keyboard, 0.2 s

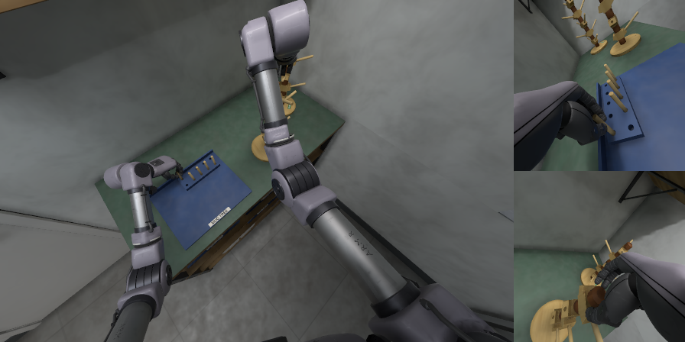R 54 373 503, 0 100 0, 6 0 100, 44, tips 16 17 124, 23 76 126, 5 76 125, -11 40 66, -27 38 60. L -344 673 314, 4 100 6, -53 7 -85, 0, tips 15 -40 123, 21 -57 125, 5 -48 123, -11 -40 63, -27 -38 56. Base. Camera 752, 0 90 44, 100 0 0

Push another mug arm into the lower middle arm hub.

R> d2 w1 x8 thumb -1 6 0 index -1 -6 0 middle 0 -5 0 L> r11 thumb -1 1 0 index 0 2 -1 middle 0 0 1 ring 0 0 -1 little 0 0 -1
